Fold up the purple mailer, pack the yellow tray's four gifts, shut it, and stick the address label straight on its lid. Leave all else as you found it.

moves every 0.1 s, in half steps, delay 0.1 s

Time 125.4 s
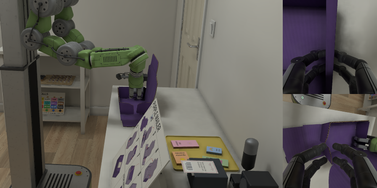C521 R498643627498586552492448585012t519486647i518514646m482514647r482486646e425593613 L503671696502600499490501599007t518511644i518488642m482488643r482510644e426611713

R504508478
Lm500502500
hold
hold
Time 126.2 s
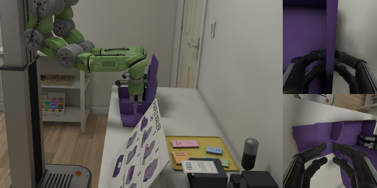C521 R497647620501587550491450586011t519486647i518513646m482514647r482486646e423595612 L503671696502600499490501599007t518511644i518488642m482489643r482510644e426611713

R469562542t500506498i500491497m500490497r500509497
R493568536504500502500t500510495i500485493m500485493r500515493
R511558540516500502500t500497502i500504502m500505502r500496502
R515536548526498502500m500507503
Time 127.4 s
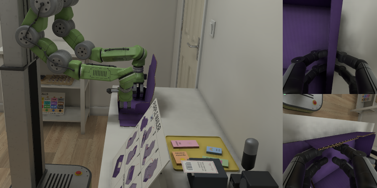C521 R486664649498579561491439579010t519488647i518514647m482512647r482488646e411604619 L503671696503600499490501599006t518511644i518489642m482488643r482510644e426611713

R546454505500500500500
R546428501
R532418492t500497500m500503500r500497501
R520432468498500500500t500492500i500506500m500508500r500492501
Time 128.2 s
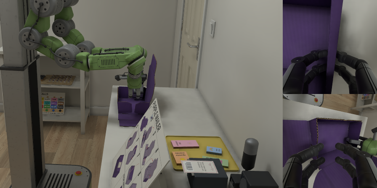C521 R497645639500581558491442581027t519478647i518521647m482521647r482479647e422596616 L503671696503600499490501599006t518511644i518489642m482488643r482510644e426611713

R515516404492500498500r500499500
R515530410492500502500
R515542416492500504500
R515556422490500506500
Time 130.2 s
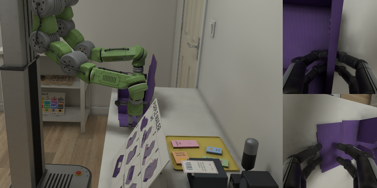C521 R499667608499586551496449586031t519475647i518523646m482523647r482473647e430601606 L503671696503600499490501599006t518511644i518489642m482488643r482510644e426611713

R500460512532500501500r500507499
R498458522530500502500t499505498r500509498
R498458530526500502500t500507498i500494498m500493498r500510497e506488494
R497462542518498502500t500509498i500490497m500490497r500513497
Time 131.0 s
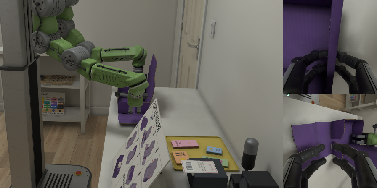C521 R498652615498570572497428570017t518482645i518515644m482515644r482483644e432595604 L503671697503600499490501599006t518511644i518489642m482488643r482510644e426611713

R501550462474500498500
R500562478476500498500
R500562490478500498500
R500540496484502500500
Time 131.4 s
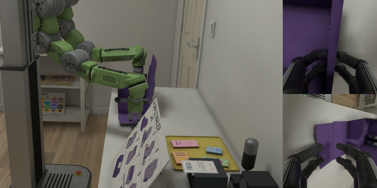C521 R499661606498581559496441581029t518477646i518522647m482523646r482478646e432599604 L503671697503600499490501599006t518511644i518489642m482488643r482510644e426611713

hold
hold
hold
hold
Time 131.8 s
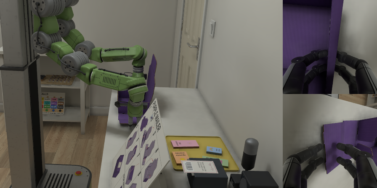C521 R499667605498585553497447585029t518477646i518522647m482523646r482478646e431601605 L503671697503600499490501599006t518511644i518489642m482488643r482510644e426611713

hold
hold
R498500504
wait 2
R500498500
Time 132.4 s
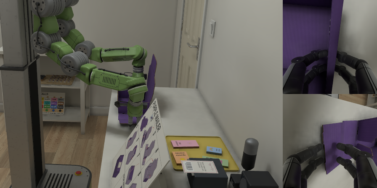C521 R499667606498585553497447585029t518477646i518522647m482523646r482478646e431601605 L503671697503600499490501599006t518511644i518489642m482488643r482510644e426611713

hold
R500502502502500500500
R498508506506500500500
R498506518512500500500
R499500536520500500500
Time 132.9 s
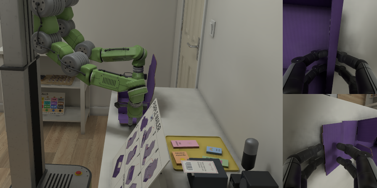C521 R498668606498583556497444583029t518477646i518522647m482523646r482478646e431601605 L503671697503600499490501599006t518511644i518489642m482488643r482510644e426611713

R497486548522500500500
R497464548520500502500
R497446548510500500500
R497440552494500500500
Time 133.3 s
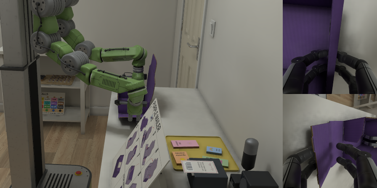C521 R498662616498575567497433575029t518477646i518522647m482523646r482477646e431601605 L503671696503600499490501599006t518512644i518489642m482488643r482510644e426611713

R497442556482500500500
R497448560472498498500
R497458562468498499500 Li500497502m500501501r500493496
R497466562466500499500
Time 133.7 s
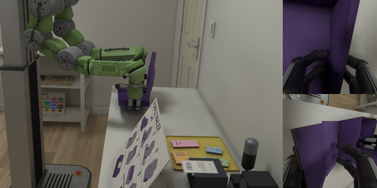C521 R498651627499584554496446584030t518476647i518522647m482523646r482476647e425597612 L503671697503600499490501599006t518513645i518491641m482490642r482511645e426611713

R497474562466500499500t501501500 Li500495503m500498502r500492496
R497482564466500501500
R499488550474500500500t501502500
R500494526488500500500t500502500
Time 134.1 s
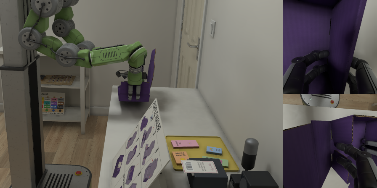C521 R497646640500595531496469595031t519476647i518522647m482523646r482476647e421595619 L503671697503600499490501599006t518513645i518491640m482490642r482512645e426611713

R500500492504500500500r500502500 Li500497503m500500501r500493497
R501500456520500502500t499503500r500503500
R503504434530500502500t499503500
R505510426532500501500r500501500
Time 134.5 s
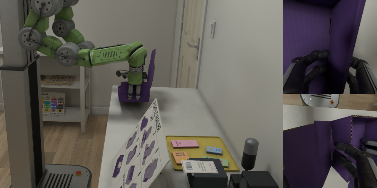C521 R497646636499593536496464593029t519477647i518522647m482523646r482477647e421595619 L503671697503600499490501599006t518513645i518491641m482490642r482512645e426611713

R503514426532500502500
R503512424530500500500t500501499r500499500
R503506418526500500500
R503494410522500502500t500500499
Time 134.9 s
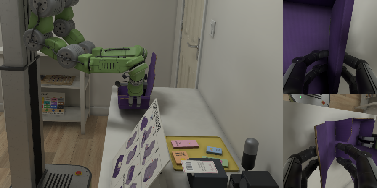C521 R498648620499582557496443582028t518478647i518522647m482523646r482477647e426595611 L503671697502600499490501599006t518512645i518491641m482489642r482510644e426611713

R501490428514500502500 Lt500497500m500502501r500496499
R499494464506500500500 Li500499501
Rt500499501 Lt500498500i500501500m500503500r500497499
hold
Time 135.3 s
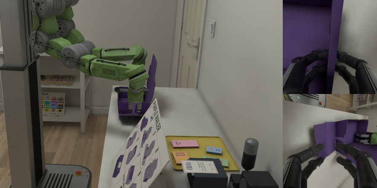C521 R498647608498576565497435576028t518478646i518522647m482523646r482477647e431592603 L503671696502600500490500599006t518512645i518489642m482489643r482510644e426611713

R500498504
hold
R500502500
R502522486502500500500 L494520502
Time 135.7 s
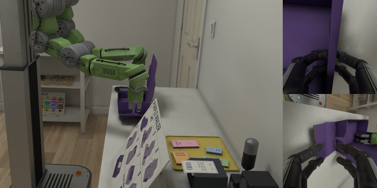C521 R498647608498576565497435576029t518477647i518522647m482523646r482477647e431592603 L503671696502600500490501599006t518512645i518489642m482489643r482510644e426611713

R502544472504500500500 L494522502
R501554464506500500500 L494526502t500497499i500499501r500495498
R503554464504500500500 L494528502
R504546470498500500500 L494530502
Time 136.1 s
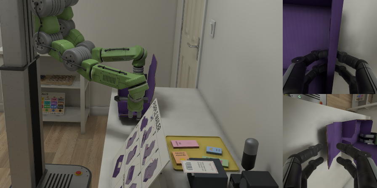C521 R499656602498574568497432574029t518477647i518522647m482523646r482477647e435594599 L503671696503600500490501600006t519512644i518490642m482489643r482510644e426611713

R502534478488500500500
R502522486476502498500
R502512494468502498500e474524530
R502508500464500499500
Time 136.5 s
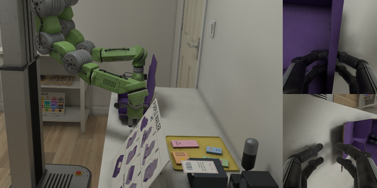C521 R499662597499580559497441580029t518477647i518522647m482523646r482477647e436597598 L503671696502600500490500600006t519512644i518490642m482489642r482510644e427611713

R502506502462500499500
R502506504464500499500
R502508510468500498500
R502512526480500500500
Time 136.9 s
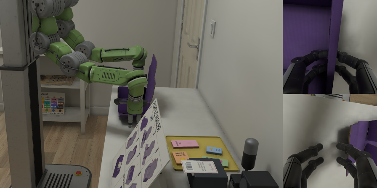C521 R499664597500593536496464593029t518477647i518522647m482523646r482477647e430602605 L503671696502600500490501600006t519512644i518489642m482489642r482510644e427612713

R501514542496500500500
R499508546514500502500i500503500
R499500546530500502500i500506501m500505502
R499498548536500503500i500511503m500509504 L494528500
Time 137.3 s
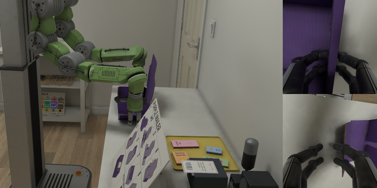C521 R499664602500593537496463593020t518477647i518514644m482515644r482477647e428603609 L503671696503600500490500600006t519512644i518490641m482489642r482510644e427612713

R499498550536500503500i500513504m500511504
R499494546536500503500i500511503m500509503
R501488540536500501500m500505501
R501480540528500502500m500500499
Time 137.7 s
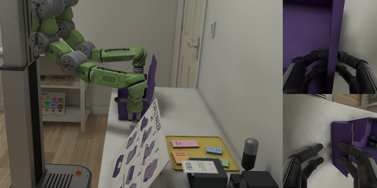C521 R498662612498580560497440580033t518477647i518527648m482526648r482477647e430601606 L503671697503600500490501600006t519512644i518490641m482489642r482510644e427612713

R499476546520500502500i500501500m500497499
R499472552512500500500
R499474556506500500500t500497500i500503500m500500499r500498500
R499478560t500492500i500510500m500506500r500492500
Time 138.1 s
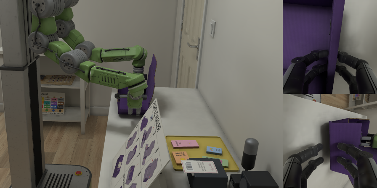C521 R498656622498571570496430571032t518477647i518525647m482524647r482477647e430599607 L503671697502600500490500600006t519512644i518490641m482489642r482510644e427612713

R499482562496500500500t500487499i500517499m500512499r500488499
R499488562490500500500i500517499m500510500r500490500
R499492558486500500500i500513499
R501500550482500500500r500497500
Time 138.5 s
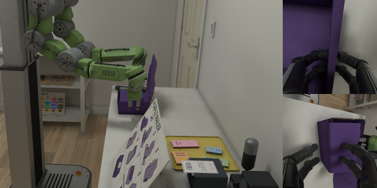C521 R497653635498575566496434575059t518465646i518540646m482534647r482466647e425599612 L503671697502600500490501600006t519512644i518490641m482489642r482510644e427612713

R501506542478500498500i500497500m500502500
R501514536478500498500i500493501m500502500
R502520530480500500500t500502500i500497501m500498500r500503500
R506522522476500500500t500508500i500494500m500491500r500509500
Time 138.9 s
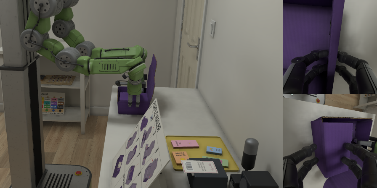C521 R497654643499584554496446584059t518464646i518539646m482535646r482464647e422600617 L503671697503600500490501600006t519512644i518490641m482489642r482510644e427612713

R512520512472500498500t500512500i500490500m500488500r500512500
R516518504480502498500t500505500i500488500m500488500r500499500
R516518502490502500500t500497500i500488500m500502500r500497500
R516518500496500500500i500488500
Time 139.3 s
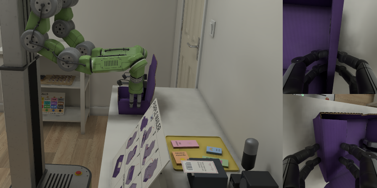C521 R499658644499592540496460591043t518470647i518530647m482528647r482469647e423601619 L503671697503600500490501599006t519512644i518490641m482489642r482510644e427612713

R518516498496500500500t500507499i500493498m500490498r500511498
R518514494
R518514494498500500500i500496498m500488498
R518514496i500495498r500505499
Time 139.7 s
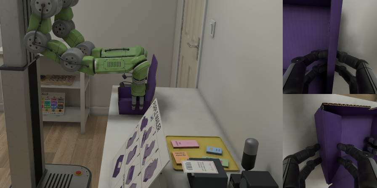C521 R502661643499592538496462592034t518473646i518523645m482523646r482474646e426601620 L503671697503600500490501599006t519512644i518489641m482489642r482510644e427612713

R520514496i500496499
R520516496t500502499
R520514494t500506499i500495500m500491498r500507499
R512510494t500507499i500493499m500489497r500508498
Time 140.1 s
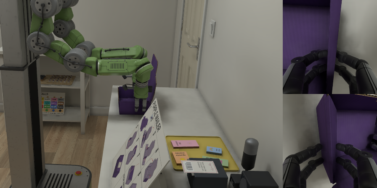C521 R506664642499592538496462592028t518476645i518520644m482521646r482477645e430601619 L503671697503600499490501599006t519512644i518489642m482489642r482510644e427612713

Rt500507499i500492498m500488497r500509498
Rt500506498i500490497m500487496r500508498
Ri500489497m500486496r500508498
Rt500506498i500488496m500485495r500509497
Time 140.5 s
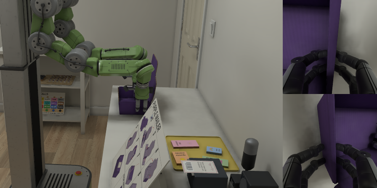C521 R507664642499592538496462592021t518481645i518518645m482519645r482483644e431601619 L503671697503600499490501599006t519512644i518489642m482489642r482510644e427612713

R502502500t500507498i500488496m500484494r500510497 L502502500500500500500
Ri500487495m500483493r500511496
Rt500508497i500487495m500482493r500512496
R498500500t500509497i500486494m500482493r500513495
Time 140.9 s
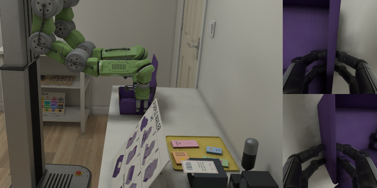C521 R507665641499593538496462593018t518482645i518516644m482517645r482484644e431601619 L504671696502600499490501600007t519511645i518489642m482488643r482510644e427611713

Rt500510496i500485494m500481492r500514495
Rt500511496i500484493m500480491r500516494
hold
Rt500512495i500483492m500479490r500518492
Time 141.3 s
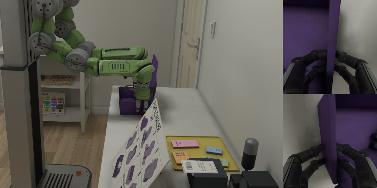C521 R507665641499593537496463593016t518483644i518515644m482516645r482484644e431601619 L504671696503600499490501599007t519511645i518488642m482488643r482510644e427611713

Rt500513495i500482491m500478489r500519492
Ri500481491m500477489r500520492
Rt500514494i500480490m500476488r500521491
Rt500514494i500479490m500475487r500522490e504488500 Le500486500
